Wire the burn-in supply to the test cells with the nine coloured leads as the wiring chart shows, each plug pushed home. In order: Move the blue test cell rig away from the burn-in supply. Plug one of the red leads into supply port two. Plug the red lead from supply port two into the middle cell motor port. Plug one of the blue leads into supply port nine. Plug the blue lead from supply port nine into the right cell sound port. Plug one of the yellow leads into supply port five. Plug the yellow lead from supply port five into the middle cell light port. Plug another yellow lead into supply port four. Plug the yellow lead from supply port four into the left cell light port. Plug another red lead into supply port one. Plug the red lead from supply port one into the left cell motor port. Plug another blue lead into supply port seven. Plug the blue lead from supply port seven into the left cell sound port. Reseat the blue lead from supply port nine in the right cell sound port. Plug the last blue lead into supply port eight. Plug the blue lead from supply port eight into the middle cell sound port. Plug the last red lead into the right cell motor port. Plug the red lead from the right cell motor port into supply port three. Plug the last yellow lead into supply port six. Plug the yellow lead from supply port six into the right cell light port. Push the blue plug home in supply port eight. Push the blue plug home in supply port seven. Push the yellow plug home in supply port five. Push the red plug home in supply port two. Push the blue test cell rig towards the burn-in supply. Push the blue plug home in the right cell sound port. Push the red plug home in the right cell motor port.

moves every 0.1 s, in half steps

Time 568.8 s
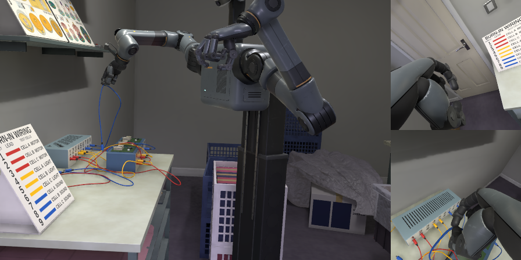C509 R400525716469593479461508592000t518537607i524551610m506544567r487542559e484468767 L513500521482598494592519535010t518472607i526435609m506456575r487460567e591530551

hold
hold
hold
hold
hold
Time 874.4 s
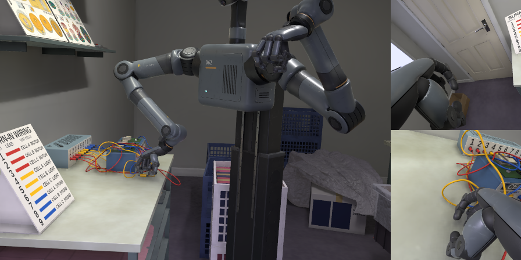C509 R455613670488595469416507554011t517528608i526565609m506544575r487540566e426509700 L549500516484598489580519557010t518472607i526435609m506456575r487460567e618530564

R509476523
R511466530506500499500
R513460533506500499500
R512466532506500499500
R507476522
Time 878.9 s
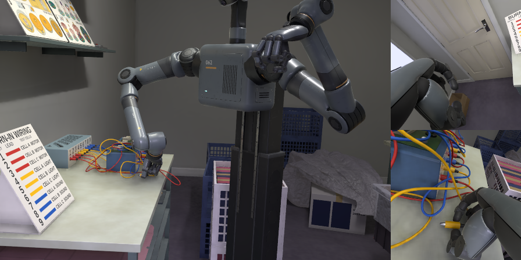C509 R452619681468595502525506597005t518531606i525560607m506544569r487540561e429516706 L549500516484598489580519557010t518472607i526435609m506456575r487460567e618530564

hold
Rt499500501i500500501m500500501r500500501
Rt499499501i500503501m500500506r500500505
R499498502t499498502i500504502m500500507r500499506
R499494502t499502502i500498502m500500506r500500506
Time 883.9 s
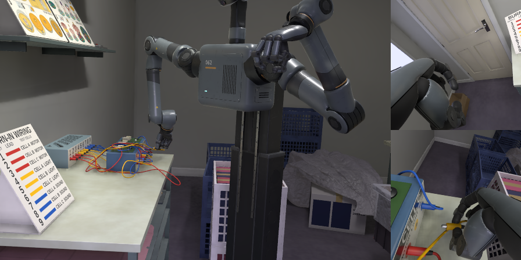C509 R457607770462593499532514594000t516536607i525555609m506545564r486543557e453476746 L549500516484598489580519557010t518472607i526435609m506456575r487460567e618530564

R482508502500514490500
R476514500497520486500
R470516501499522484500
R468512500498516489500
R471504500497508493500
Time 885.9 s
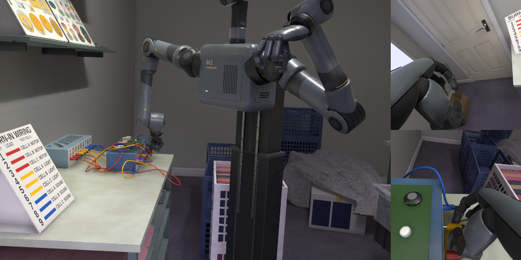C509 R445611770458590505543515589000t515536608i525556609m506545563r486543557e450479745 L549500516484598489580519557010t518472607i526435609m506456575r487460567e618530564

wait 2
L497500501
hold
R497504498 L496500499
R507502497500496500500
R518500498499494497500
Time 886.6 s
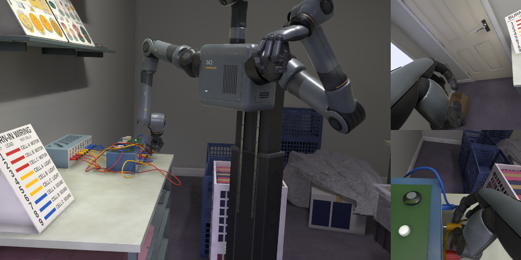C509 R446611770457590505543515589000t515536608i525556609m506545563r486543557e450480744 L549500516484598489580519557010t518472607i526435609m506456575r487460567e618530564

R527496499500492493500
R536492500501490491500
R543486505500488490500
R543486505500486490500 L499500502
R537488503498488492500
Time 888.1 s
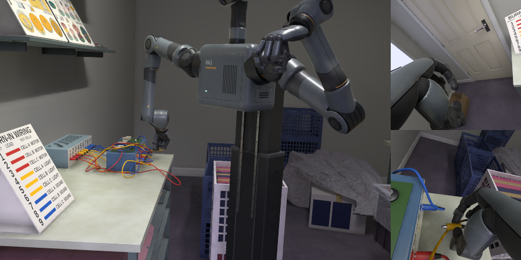C509 R454608770469595503544511589000t515536608i525555609m506545563r486543557e453476746 L549500516484598489580519557010t518472607i526435609m506456575r487460567e618530564

R463508497501520496500
R470504499499510497500
R483500500
R494498501
hold
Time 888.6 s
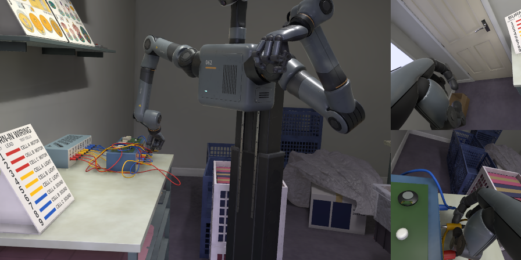C509 R448609770471596505550510586000t515536608i525555609m506545563r486543557e452476745 L549500516484598489580519557010t518472607i526435609m506456575r487460567e618530564

hold
R500500500501500503500
R497502501501500506500
R496504499504500512500
R494504498505498518500
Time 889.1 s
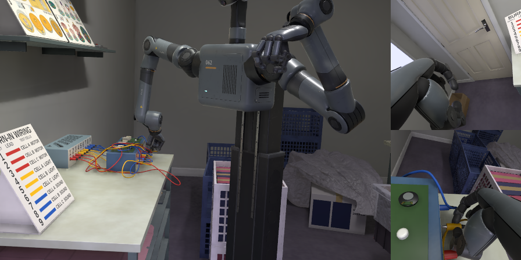C509 R447610770465593507549512586000t515536608i525555609m506545563r486543557e451477745 L549500516484598489580519557010t518472607i526435609m506456575r487460567e618530564

R491504499504498519500
R488504497503500517500
R486502495503500509500
R483502496502500504500
R485502497
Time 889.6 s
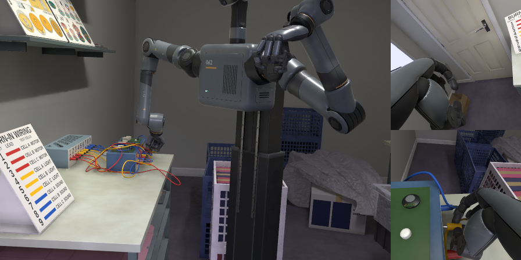C509 R446610770456589509548515586000t515537607i525556610m506545563r486543557e450479745 L549500516484598489580519557010t518472607i526435609m506456575r487460567e618530564

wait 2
R485502497
hold
R488502497
R498502496
R507500497500498500500
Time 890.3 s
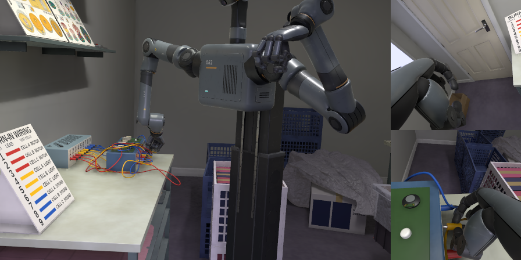C509 R446610769455589509548515586000t515537608i525556610m506545563r486543557e450480744 L549500516484598489580519557010t518472607i526435609m506456575r487460567e618530564

R520498499499494497500
R530494501500488493500
R538490504500482490500t504513493i499486491
R543488505498480489500 L500498500
R537488506498482492500
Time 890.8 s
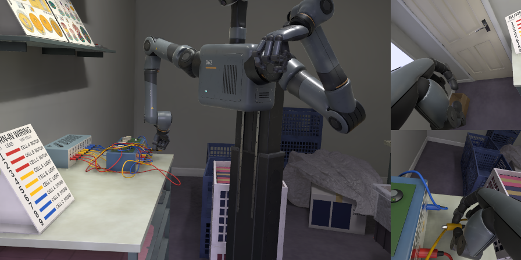C509 R455608770461592502536513592000t515537608i525555609m506545563r486543557e452477745 L549500516484598489580519557010t518472607i526435609m506456575r487460567e618530564

R528490505500486493500 L497500501
R514496500501492496500
hold
R500500500
L503500499
hold
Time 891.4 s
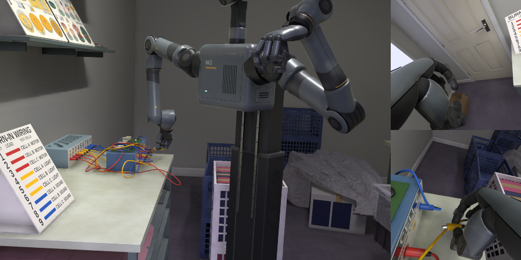C509 R457607770464593500532512594000t514537608i525555609m506545563r486543557e453476746 L549500516484598489580519557010t518472607i526435609m506456575r487460567e618530564

R496502499499504497500
R490506500498510492500
R484512501498518489500
R482514502497522486500
R482514502497520486500
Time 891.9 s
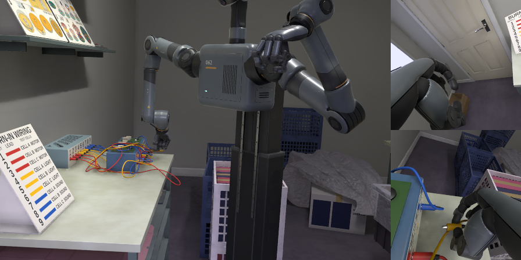C509 R455609770471596503544511589000t514537608i525555610m506545563r486543557e452476746 L549500516484598489580519557010t518472607i526435609m506456575r487460567e618530564

R480512501496518488500
R478506500497512493500
R478502500498506496500
R488500499
hold
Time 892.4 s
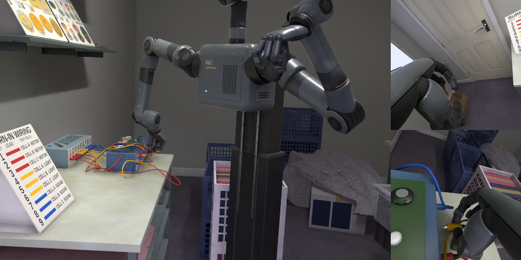C509 R450611770477597503553509585000t514537608i525555610m506545563r486543557e452477745 L549500516484598489580519557010t518472607i526435609m506456575r487460567e618530564

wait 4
R502500501
hold
hold
hold
R493500500501500503500
R487500498502502504500
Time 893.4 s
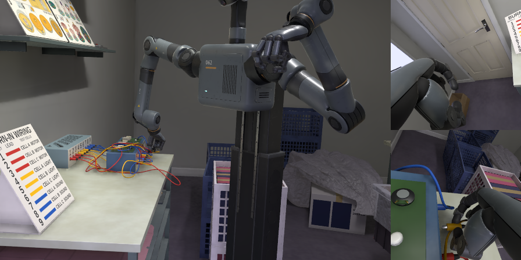C509 R449611770476597504553510584000t514537608i525555610m506545563r486543557e452477745 L549500516484598489580519557010t518472607i526435609m506456575r487460567e618530564

R484500499502502504500
R484500499501502506500
R482500498
R481500496
R485502497
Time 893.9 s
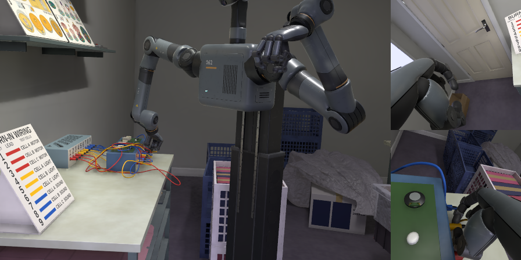C509 R446611770474596505554510584000t514537608i525556610m506545563r486543557e451477745 L549500516484598489580519557010t518472607i526435609m506456575r487460567e618530564

hold
hold
hold
R501502498
R509502497500496500500 L499500502
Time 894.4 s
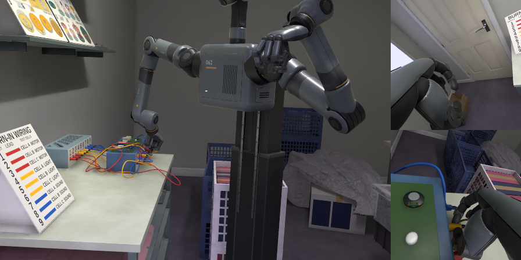C509 R447611770473596505554511584000t515537608i525555610m506545563r486543557e451477745 L549500516484598489580519557010t518472607i526435609m506456575r487460567e618530564

R517500500500494500500 L497500501
R524496500500490500500
R530492501501486498500
R538488502503482499500
R542488502502480501500
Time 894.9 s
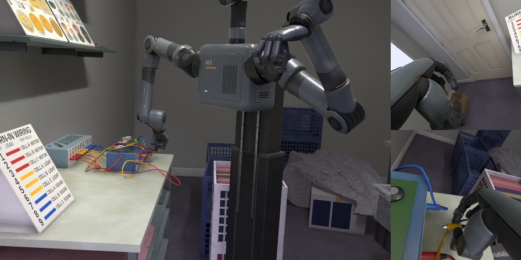C509 R454609770473596502543510590000t514537608i525555610m506545563r486543557e452476745 L549500516484598489580519557010t518472607i526435609m506456575r487460567e618530564

R542490502499480502500
R535490502499482502500
R526492501502486501500
R514496500
R504498498500498500500
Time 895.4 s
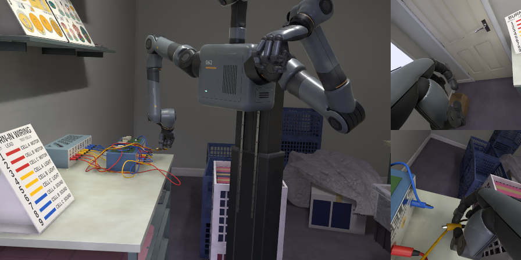C509 R461607770472596499532511594000t514537608i525555610m506545563r486543557e454475746 L549500516484598489580519557010t518472607i526435609m506456575r487460567e618530564

hold
R500500500
R499502502500502500500
R489504502499510497500
R476508500499518494500
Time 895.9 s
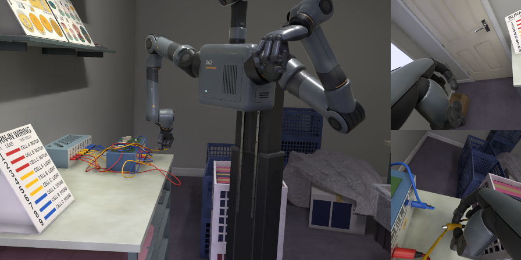C509 R460607770473596500536510593000t514537608i525555610m506545563r486543557e454475746 L549500516484598489580519557010t518472607i526435609m506456575r487460567e618530564

R464510500500526493500
R458512498500530493500
R459510496498522496500
R466506496497512498500
R482502498
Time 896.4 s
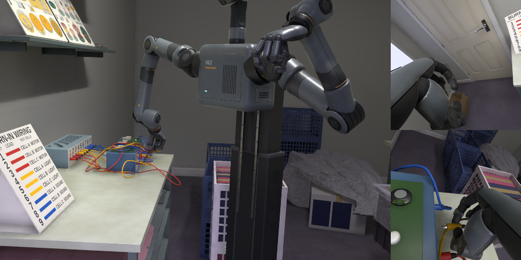C509 R450610770478597504553509584000t514537608i525555610m506545563r486543557e452476745 L549500516484598489580519557010t518472607i526435609m506456575r487460567e618530564

hold
hold
hold
R492498502500502500500
R486498500500504500500
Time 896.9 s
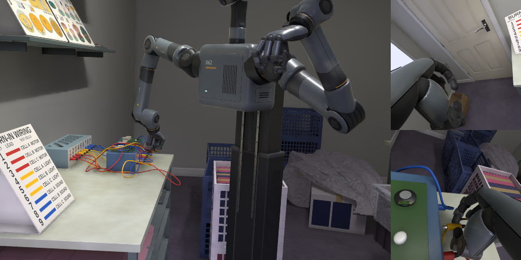C509 R449610770478597504554509584000t514537608i525555610m506545563r486543557e452476745 L549500516484598489580519557010t518472607i526435609m506456575r487460567e618530564

R484500499500506500500
R484500499
R484498499502502501500
R484498499
R488500499
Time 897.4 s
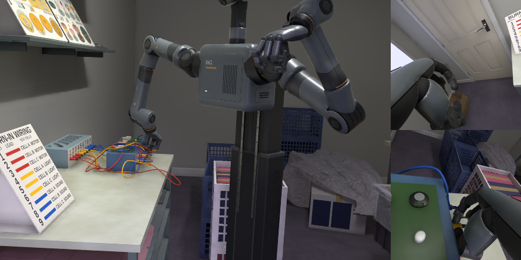C509 R445609770478597505557509582000t514537607i525555610m506545563r486543557e452476745 L549500516484598489580519557010t518472607i526435609m506456575r487460567e618530564

hold
hold
hold
Rt507518489i499482487
R493500500t507520488i499480486
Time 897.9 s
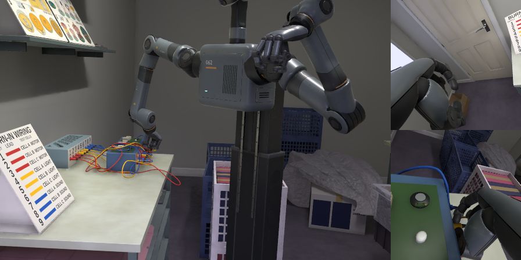C509 R445609770477597505557509582000t514537607i525555609m506545563r486543557e452476745 L549500516484598489580519557010t518472607i526435609m506456575r487460567e618530564

R491500499i498480485
R488500497t507520488
R485502497
R483502496t508520488
hold
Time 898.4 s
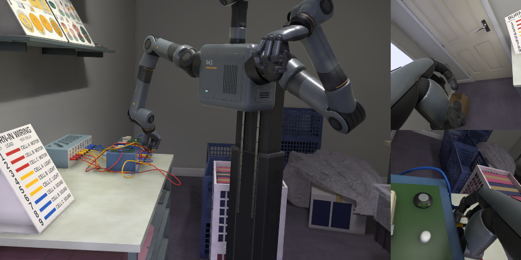C509 R444609770478597505557508582000t512538607i525556610m506545563r486543557e452477745 L549500516484598489580519557010t518472607i526435609m506456575r487460567e618530564

hold
R496502499
R502502501
R504502501t507514492i499485489m500500503r500499502
Rt505502498i500496496m500500506r500499505
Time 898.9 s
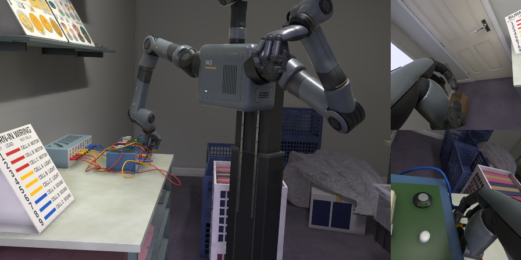C509 R444610770477597505556509582000t513538607i525555609m506545565r487542558e452476745 L549500516484598489580519557010t518472607i526435609m506456575r487460567e618530564

Rt504494500i501505499m500499510r500497507
R500500500t504493501i501506500m500499508r500498507
Rt505494501i501506500r500499505
R499502502t504494501i501505501m500500503r500500503
hold
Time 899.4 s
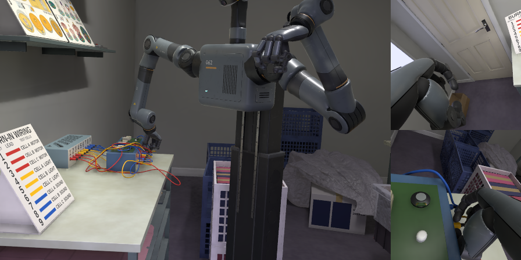C509 R445610770477597505556509583003t517533607i525561608m506544574r487540566e452477745 L549500516484598489580519557010t518472607i526435609m506456575r487460567e618530564

Ri500503501
R497502501498498499500t502496501
R496502499500494500500
R497502501499486502500t501496502
R500502500499476504500
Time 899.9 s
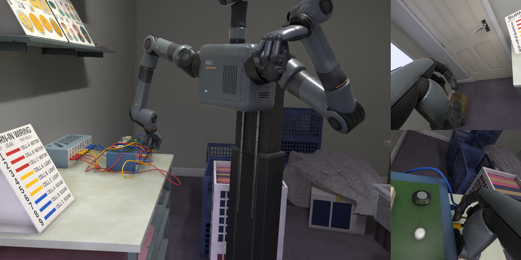C509 R445610770475597503548510587006t519531607i525562609m506544575r487540566e452476745 L549500516484598489580519557010t518472607i526435609m506456575r487460567e618530564

R502502501501470506500
R503504499501466506500
R503504499501466506500t498499500
R500504500501472506500i500500501
R499504502501480503500t498501500
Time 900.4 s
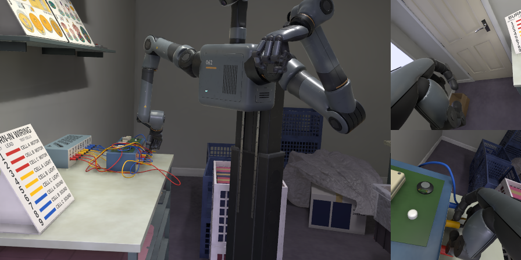C509 R446610769471595495522512597008t519529608i525562609m506544575r487540566e452476745 L549500516484598489580519557010t518472607i526435609m506456575r487460567e618530564

R499504502502488501500t498501500i500499500
Rt498502500
R499502502500498500500
R499502502t499502499
Rt500505499i500495500
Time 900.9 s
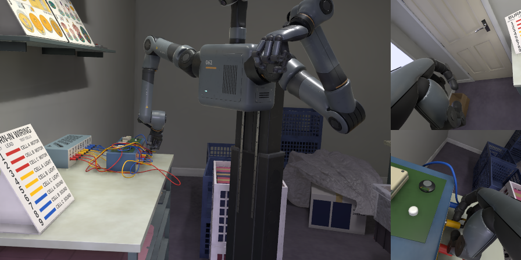C509 R446610769470595495519511598006t517530608i525562609m506544575r487540566e452477745 L549500516484598489580519557010t518472607i526435609m506456575r487460567e618530564

hold
Ri500499500
Rt500503500i500502500
Rt500502500
Rt500503500
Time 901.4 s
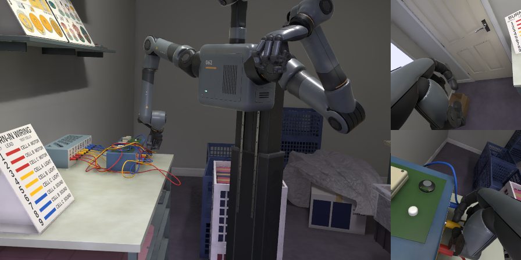C509 R446610769471595495519511598000t517535608i525560609m506544575r487540566e452477745 L549500516484598489580519557010t518472607i526435609m506456575r487460567e618530564

Rt500504500
Rt500504500
Rt500499500
Rt501503498i500495498m500500499r500500499
Rm500500497r500500498
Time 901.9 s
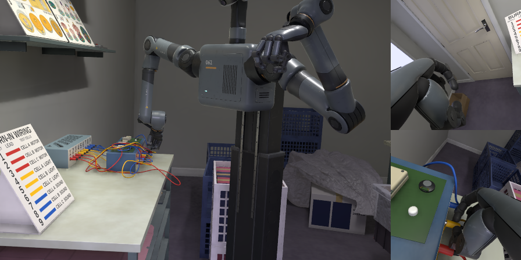C509 R446610769471595495519511598000t517537607i525560609m506544575r487540566e452477745 L549500516484598489580519557010t518472607i526435609m506456575r487460567e618530564

hold
Ri500495498m500500497r500501498
Rt501504498i500494497r500501498
Rt501505497m500500498
R498500499t501506497i500493497
R495500497
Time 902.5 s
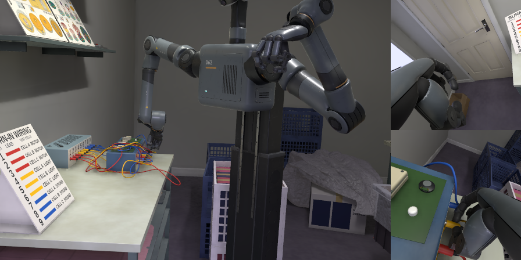C509 R446610769471595495519511598000t517537607i525559609m506544571r487541563e452477745 L549500516484598489580519557010t518472607i526435609m506456575r487460567e618530564

R492498497t501507497i499492496m500500499r500500499
R489498495t501508496
R489500495t502509496i499491495m500500499r500500498
hold
Rt503509496i499489494m500500499 L498500499
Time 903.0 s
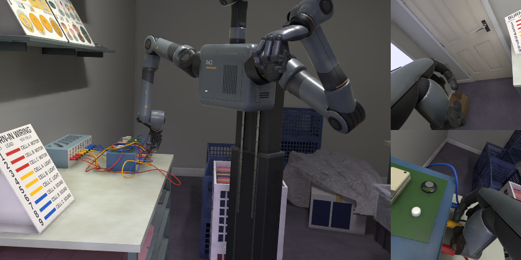C509 R445610769471595495519511598000t516538607i525559610m506544569r487541561e452476745 L549500516484598489580519557010t518472607i526435609m506456575r487460567e618530564

Rt503510495i499488493m500500499
hold
R494500498t503511494i499487492m500500499r500500499
R493500500
R488498499t504512494i499486492m500500499
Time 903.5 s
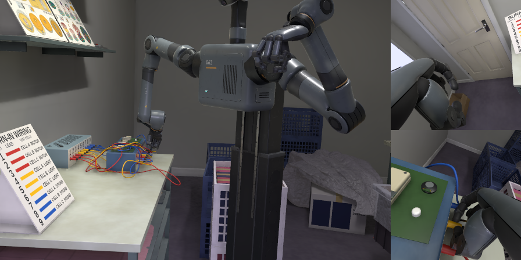C509 R445609769471595495519511598000t515538607i525559610m506544568r487541560e452476745 L549500516484598489580519557010t518472607i526435609m506456575r487460567e618530564

R481498496t504513493i499486491m500500499r500501499
R478500497
R481502496t505514493i499484490m500501499
R488502499
R498502503t505515492i499483489m500500499r500500499
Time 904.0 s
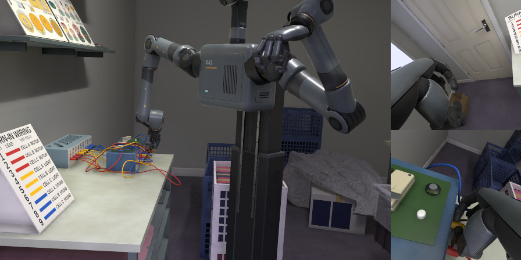C509 R443609769471595495519511598000t515539607i525559610m506545567r487542559e452476745 L549500516484598489580519557010t518472607i526435609m506456575r487460567e618530564

R502502504t505513493i499485490
Rt504505497i499491494m500499503r500499503
Rt503496500i500499498m500499507r500498507
Rt503493501i500501499m500499508
R501502503t502493501i500502499m500500506r500499505 L499500502
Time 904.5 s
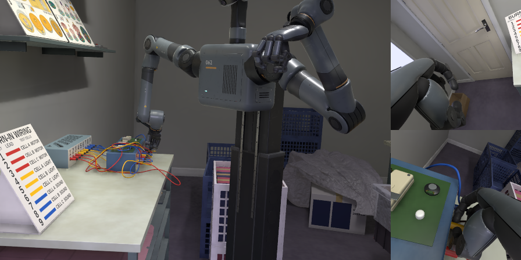C509 R444609770470595495518511598000t517535607i525559609m506543573r487540565e452476745 L549500516484598489580519557010t518472607i526435609m506456575r487460567e618530564

Rt501494501i500503500 L497500501
Rt500498500m500501501
hold
R500492500
R502476501i500502501
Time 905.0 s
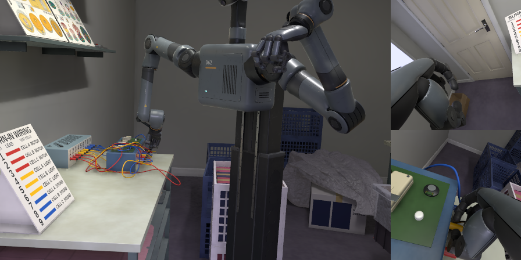C509 R444608770471595495518511598005t517531607i525561609m506544575r487540567e453475745 L549500516484598489580519557010t518472607i526435609m506456575r487460567e618530564

R516468501t500496500i501506500
R543468501i501507500e527470506 L503500499
R558474501i500504500
R554480498i500500501
R540486501i500498500
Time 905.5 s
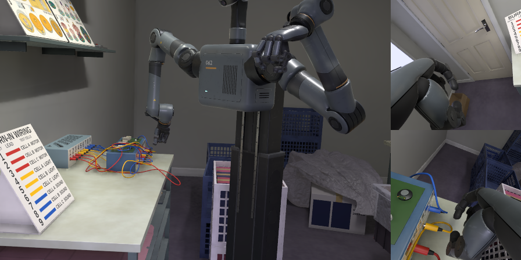C509 R456601770471595495519511598011t517528607i526566609m506544575r487540567e459468747 L549500516484598489580519557010t518472607i526435609m506456575r487460567e618531564

R517494500
hold
hold
hold
hold
hold
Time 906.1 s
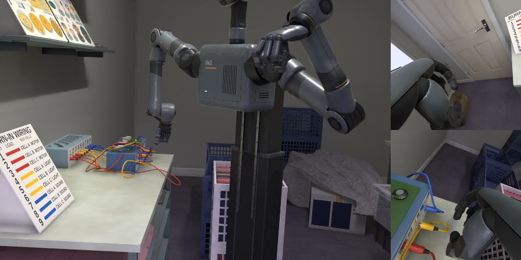C509 R456600770471595495519511598011t517527607i526565609m506544575r487540567e459467747 L549500516484598489580519557010t518472607i526435609m506456575r487460567e618530564

R483508500
R465514498t500503499i500497499m500500499r500500499
R456516497t500501500i500499500m500500499r500501500
R459516496t500502499i500498499
R471516497t500500501i500500501m500500501r500500501
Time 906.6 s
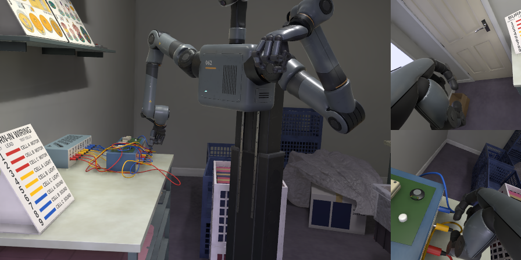C509 R448604769471595495519511598009t517529607i525564608m506544574r487541566e456470746 L549500516484598489580519557010t518472607i526435609m506456575r487460567e618531564

R482518498m500500501
R491518499i500501501
R497518501
R497518501
R497518501501498498500
